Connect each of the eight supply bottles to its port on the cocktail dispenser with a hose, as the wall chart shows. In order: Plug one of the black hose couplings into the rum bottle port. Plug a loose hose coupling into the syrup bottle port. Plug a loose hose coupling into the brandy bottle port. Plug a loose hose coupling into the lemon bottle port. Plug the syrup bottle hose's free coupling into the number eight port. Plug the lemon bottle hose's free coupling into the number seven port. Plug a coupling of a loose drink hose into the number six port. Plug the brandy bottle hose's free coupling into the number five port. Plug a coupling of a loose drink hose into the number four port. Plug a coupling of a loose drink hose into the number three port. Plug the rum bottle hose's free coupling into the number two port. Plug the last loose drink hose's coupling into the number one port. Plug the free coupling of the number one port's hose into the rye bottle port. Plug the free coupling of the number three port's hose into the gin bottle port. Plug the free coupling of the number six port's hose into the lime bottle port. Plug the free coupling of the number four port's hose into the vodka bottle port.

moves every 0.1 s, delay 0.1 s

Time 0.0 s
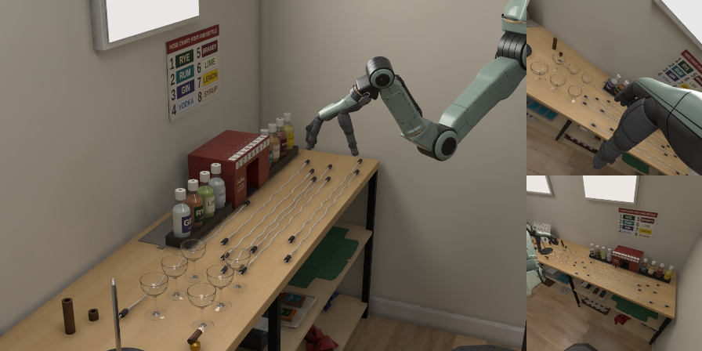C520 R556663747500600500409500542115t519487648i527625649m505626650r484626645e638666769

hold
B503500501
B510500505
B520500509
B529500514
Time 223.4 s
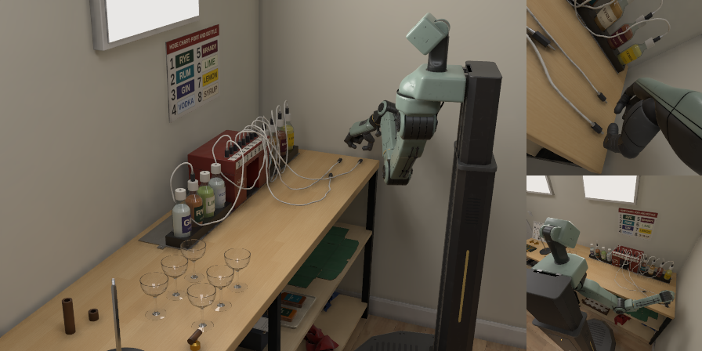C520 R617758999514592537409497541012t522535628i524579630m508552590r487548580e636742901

R501511503
R499502500
hold
hold
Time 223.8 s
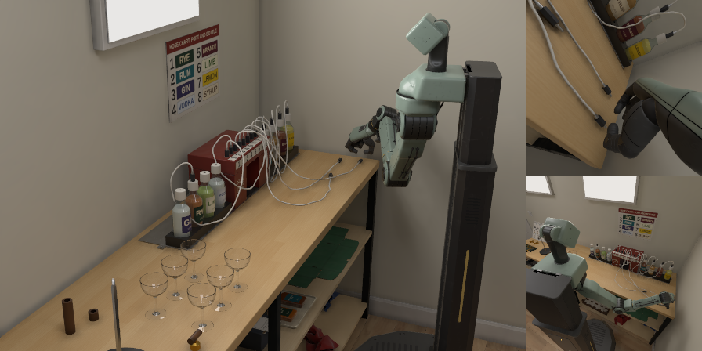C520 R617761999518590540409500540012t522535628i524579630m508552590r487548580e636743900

R499511500
R498522500500500499500
R499523500
R500518501
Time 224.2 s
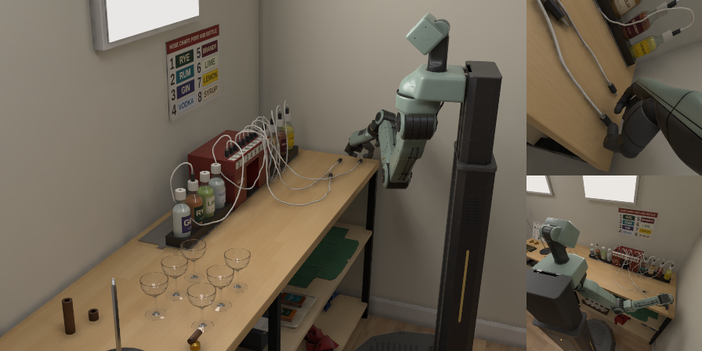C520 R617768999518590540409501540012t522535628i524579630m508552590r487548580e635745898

R500514501
R500510500
R500505499
hold
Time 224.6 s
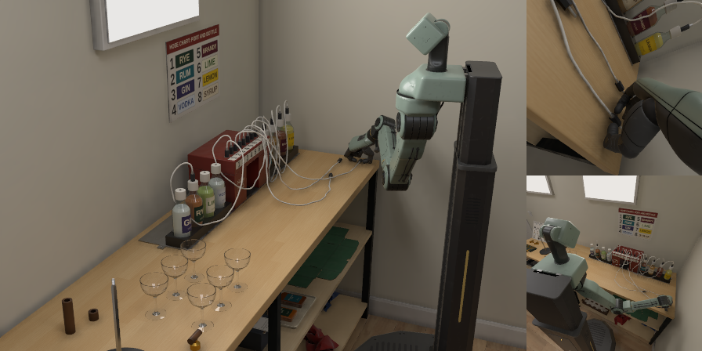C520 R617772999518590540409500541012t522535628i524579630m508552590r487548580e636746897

hold
Rt501501501i500499501
Rt500505501i500496501
Rt500505500
Ri501495500
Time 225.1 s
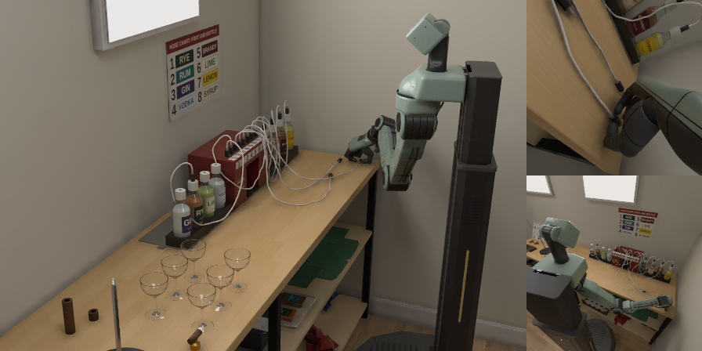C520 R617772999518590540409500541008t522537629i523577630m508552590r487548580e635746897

Ri501495500
Ri500495500
Rt500501500i500496500
Rt500499499i500499499m500500499
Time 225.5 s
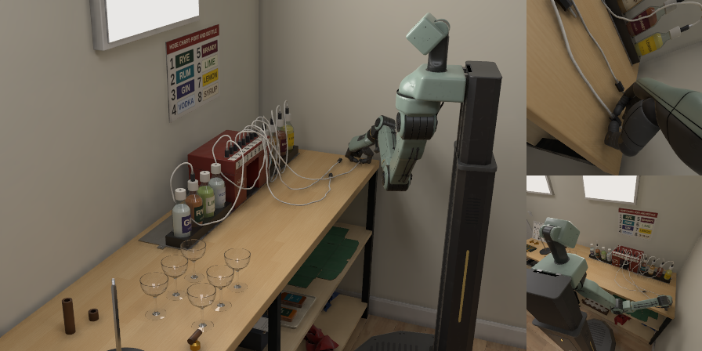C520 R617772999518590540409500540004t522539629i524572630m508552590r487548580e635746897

Rt501504497i501496497m500500497r500500497
Rt502508496i502492496m500499496r500500496
Rt502509496i502491497m500500496
Rt501510496i501490497m500500496r500500496
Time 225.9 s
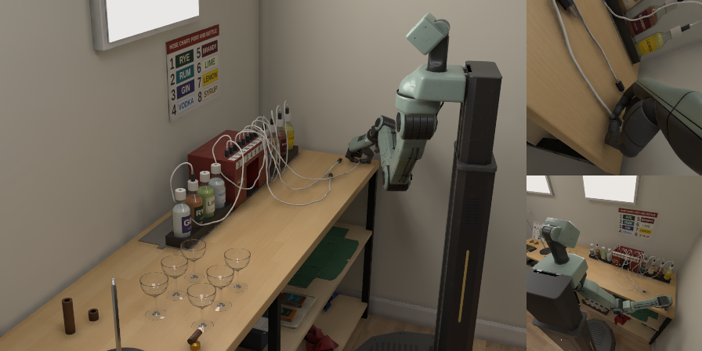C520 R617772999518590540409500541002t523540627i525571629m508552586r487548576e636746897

Rm500500496
R500502500m500500496r500500497
Rt501511496i502490496m500500496r500501497
R500500499500500501500m500500496r500501497
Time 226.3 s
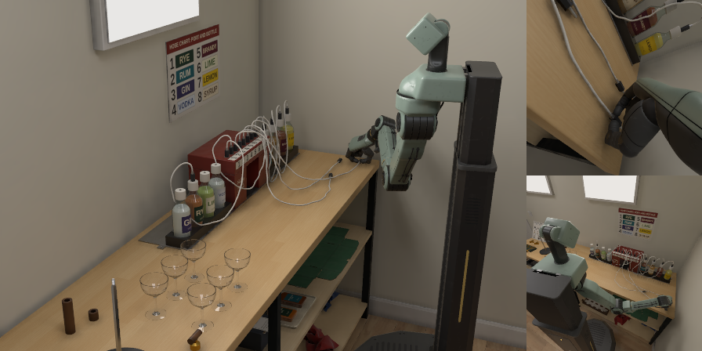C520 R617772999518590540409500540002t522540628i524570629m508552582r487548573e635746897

R497488496497501504500
R493475491494502508500m500501497r500501497
R486465483494503510500t501509495i501491495
R479463474493503511500t501508496i501492496m500501498
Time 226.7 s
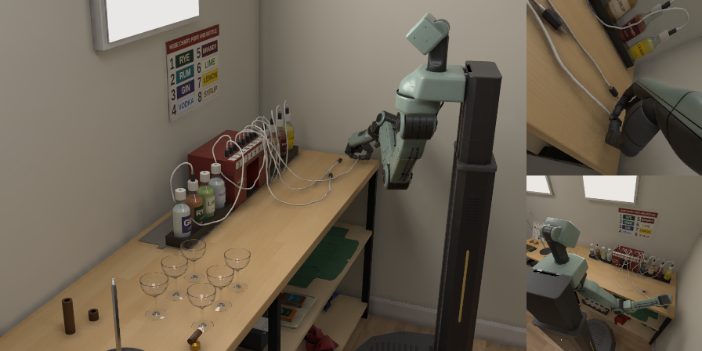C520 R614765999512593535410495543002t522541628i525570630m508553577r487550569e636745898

R474465469493503511500t502509496i502491495m500501499r499502499
R472469467493502511500t502510495i502490494m500501499
R471472466493502510500
R471472466494502509500t502512495i502488494
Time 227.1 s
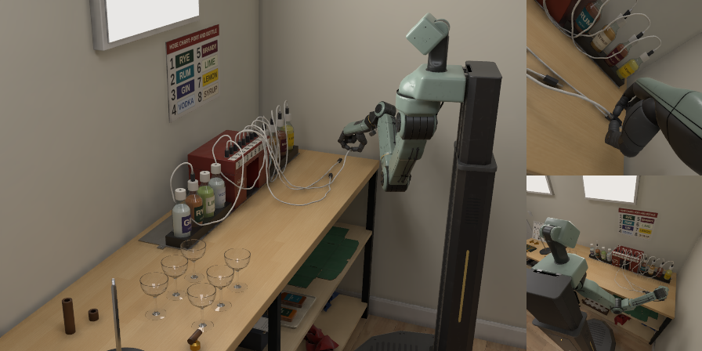C520 R602751992497596526413485547002t522541628i524570630m508554576r486552568e634747896

R470473466494502509500
R470474465494502509500
R469475465494501509500
R469475466493501509500
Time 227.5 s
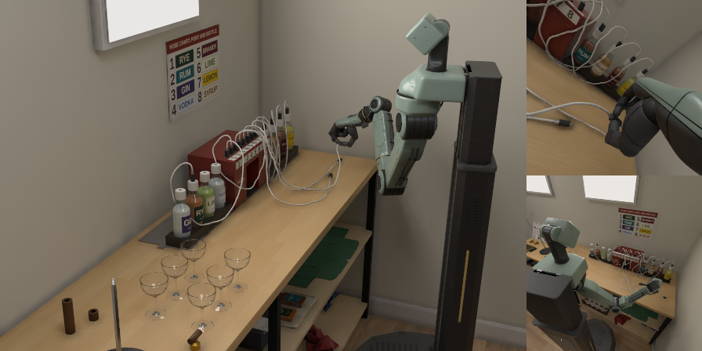C520 R587738975484597518418477552002t522541628i525570631m508554576r486552568e629750892

R468475465493501509500
R468476465494502509500
R468477465494502509500
R468477465494502509500
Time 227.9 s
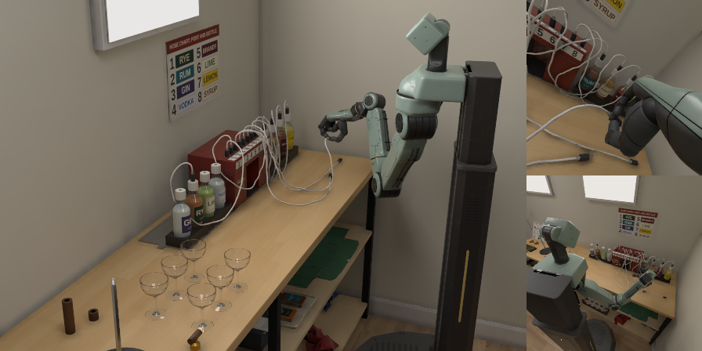C520 R574729961473596511422471556002t522541628i525570631m508554576r486552568e626750891

R468478466493502508500
R468478466493502508500
R467478466494502508500
R467479465494502508500
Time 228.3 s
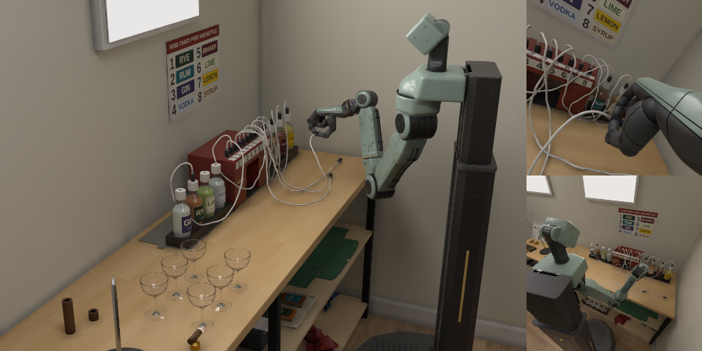C520 R558717944461592503429467562001t522542628i525570631m508554576r486552568e617751888

R467480465494502508500
R467480465494502508500
R468480465494502508500
R468481464494502508500
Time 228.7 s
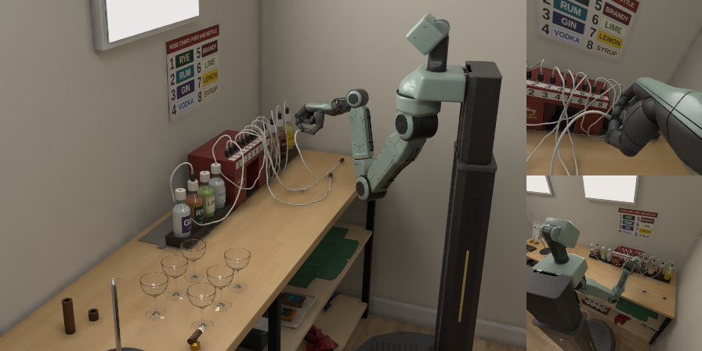C520 R545709930451587498434465567001t522542628i525570631m508554576r486552568e610751886

R467482464494502508500
R467483463494502507500
R467483463494503507500
R467484463494503507500
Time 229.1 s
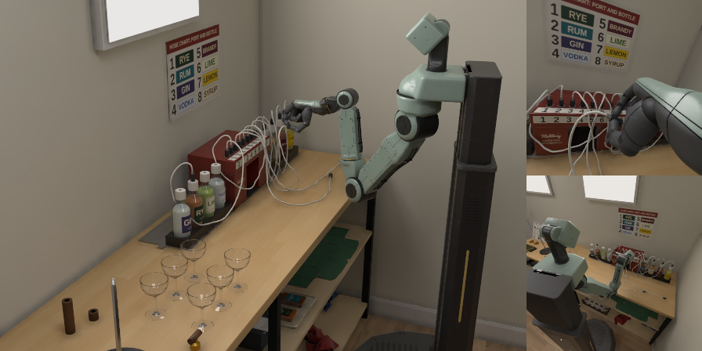C520 R530701914442581492441465573001t522542628i525570631m508554576r486552568e600750881

R467485462494502507500
R467485461494502507500
R467486461495503507500
R467487461495503507500
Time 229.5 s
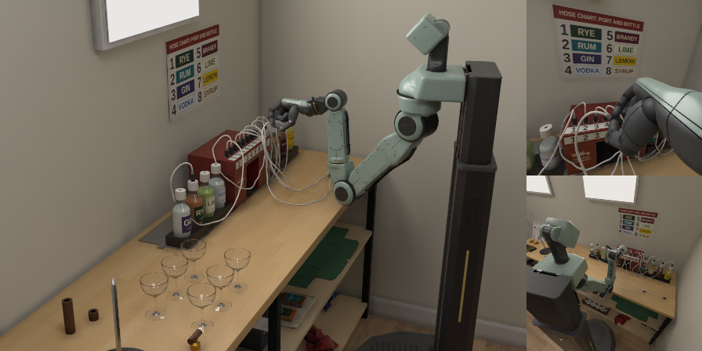C520 R515694897433574488448466578001t522542628i525570631m508554576r486552568e587749872

R468488460495503506500
R468489460494503506500
R468490460494503507500
R468492459495503507500
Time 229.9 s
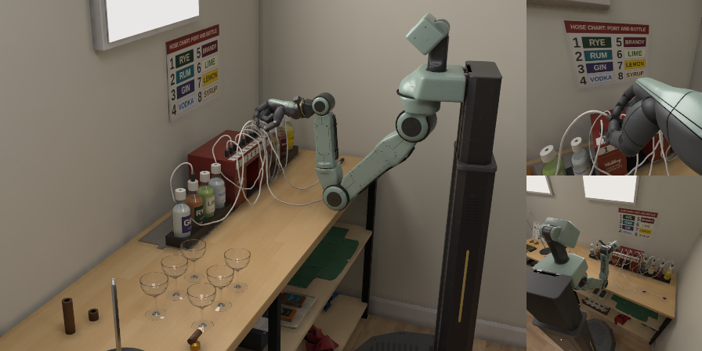C520 R500689880426566485455468583001t522542628i525570631m508554576r486552568e576748859

R469492459495504507500t501510496i502488493
R469493458494504507500
R468494458494503507500
R468495458495503507500
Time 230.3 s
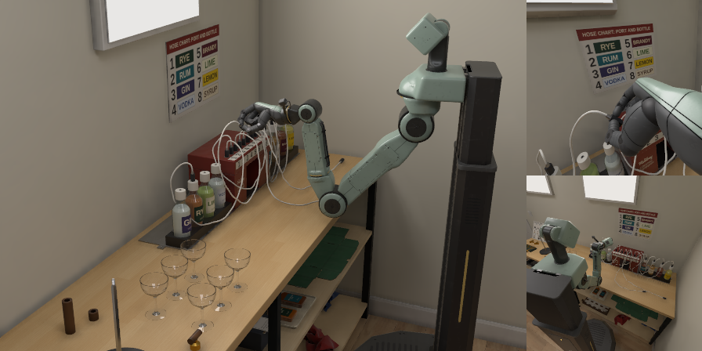C520 R485685862419557484463471588001t522542628i524570631m508554576r486552568e570747843

R469497457494503507500
R470499457494503508500
R470501457494503508500
R470503457493503508500
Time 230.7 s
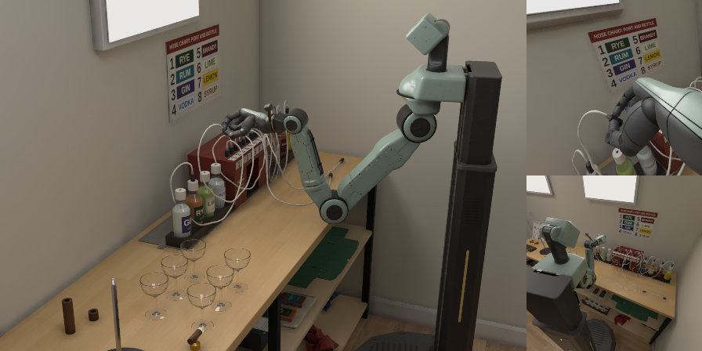C520 R469684840412545484471476593001t522542628i524570631m508554576r486552568e568746825

R470506457493503509500
R470509457493503511500
R471514458492503512500
R472519460491502512500
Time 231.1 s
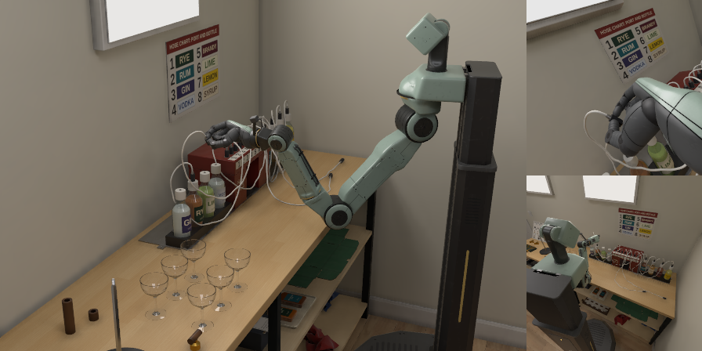C520 R457686824407532484477482596001t522542628i524570631m508554576r486552568e569746817

R473524465491502513500
R475528471491501515500
R479532480491500515500
R482534488491499514500
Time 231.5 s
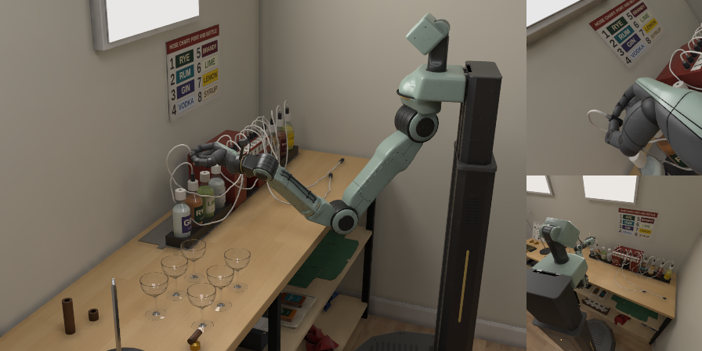C520 R445696809402510483483491598001t522542628i524570631m508554576r486552568e573748810

R485531494492498513500
R487528499493497512500
R490525502494497509500
R492519503496498507500
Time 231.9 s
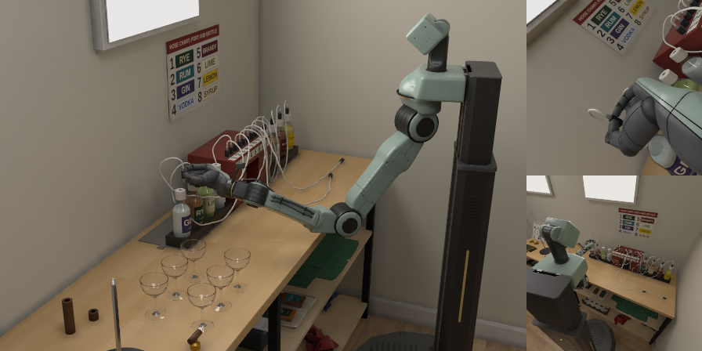C520 R439709807402490480481498598001t522542628i524570631m508554576r486552568e576751811

R495511503497499505500t501508497i502490494
Rt501504499i502493496r500500499
Rt500503499i501494496
hold
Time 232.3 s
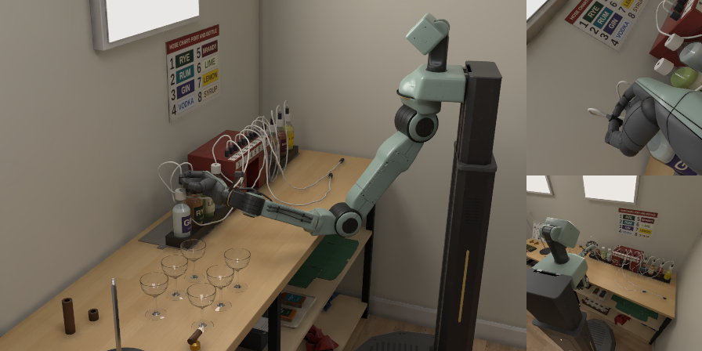C520 R437712808404483479479500598002t523541629i525569630m508554576r486552567e576751812

R500500500500500499500
hold
R498501501501500499500
R497504503502500498500
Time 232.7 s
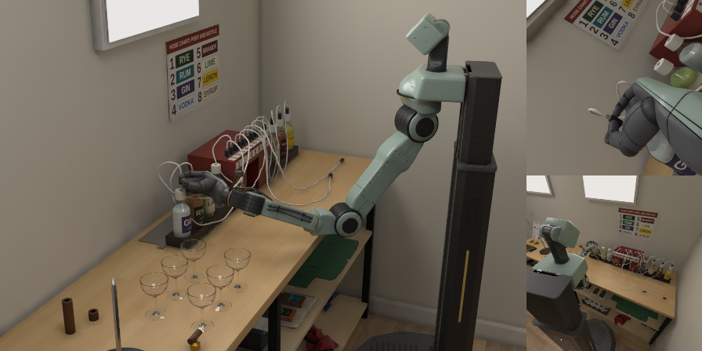C520 R437713807403484479479500598002t523541629i524569630m508554576r486552567e576751812

R497506503
R498506501
R500505500
R500505500
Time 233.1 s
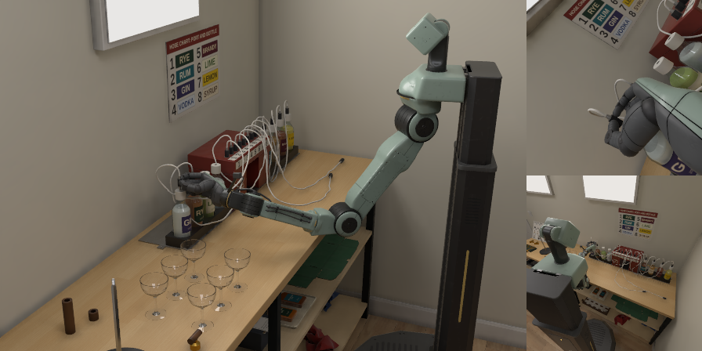C520 R436715808403486479479499598002t523541629i524569630m508554576r486552567e576751813

R500504500
Rt500505498r500500501
Rt500506498i501493496
Rt500507497i501492495
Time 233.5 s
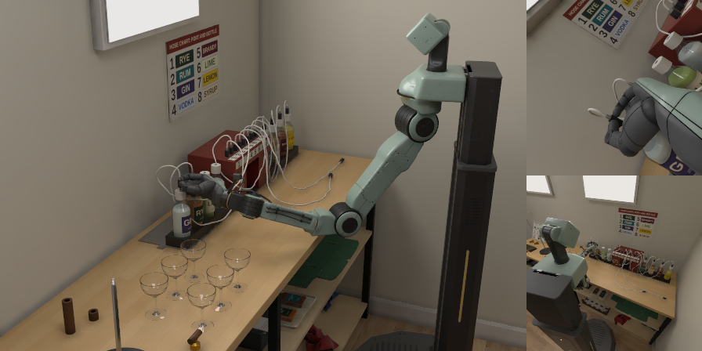C520 R436716808403486479479499598002t523541629i524569630m508554576r486552568e576751813

Rt501509496i502491494
R500504500t501516493i503485491m500500501
R500507500t503523487i505478485
R500510500t502523487
R500513500t502524486i504476484
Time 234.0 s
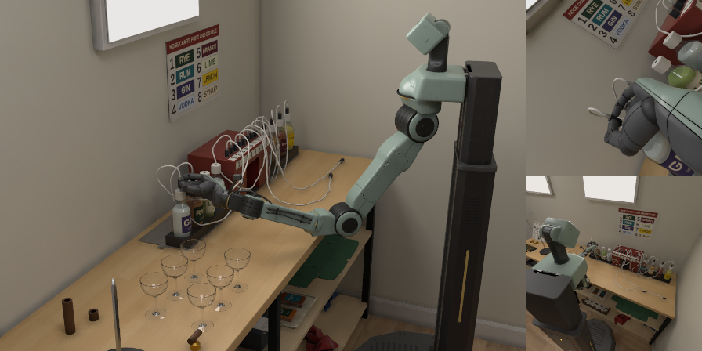C520 R436717808403486479479499598001t524542629i525569630m508554577r486552568e577751813

R500515500m500500499
R500518499
R500518499
R499517499t500525484i505477485
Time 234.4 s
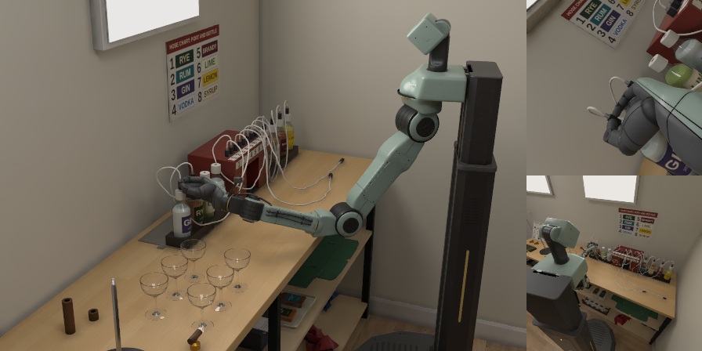C520 R436719809403485479479499598001t526542630i525569631m508554576r486552568e577752813

hold
hold
R499513499
R499512499
R499508499
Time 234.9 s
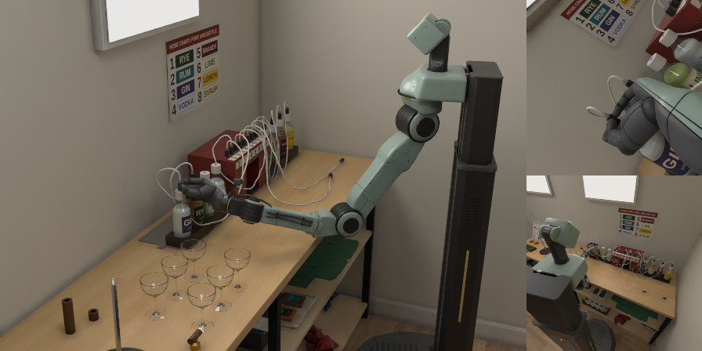C520 R436720809403485479479499598001t527542630i524569631m508554576r486552568e577752813

R499504499
R499500499500500499500
R499498499t500518490i504483490
R500498500t500506497i501494497
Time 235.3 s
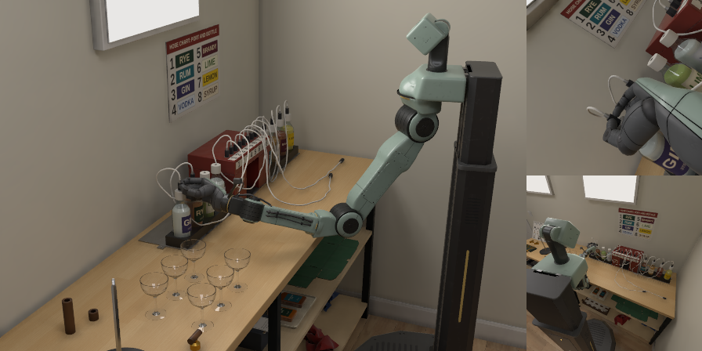C520 R436720809403486479479499598001t526542630i524569631m508554576r486552568e577752813

R500498500t500499500i500501500
hold
Rt501499500i500501500
Rt501499500i500501500
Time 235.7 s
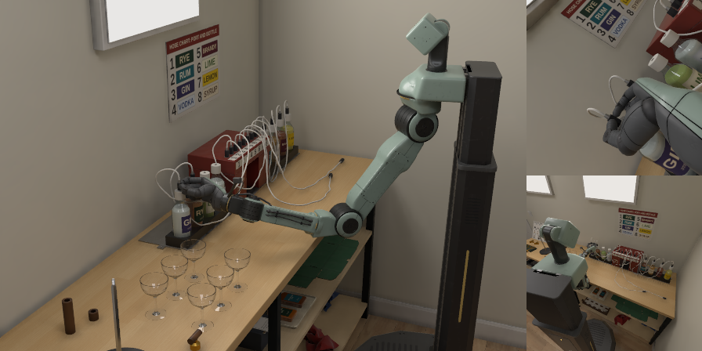C520 R436719808403486479479499598002t526541630i524570631m508554576r486552568e577752813

Rt501496500i500503500
R500500500t498494499i499506499m500499505r500498504
Rt497495499i499506499m500498508r500499506
Rt497499500i500503500m500498509r500499506
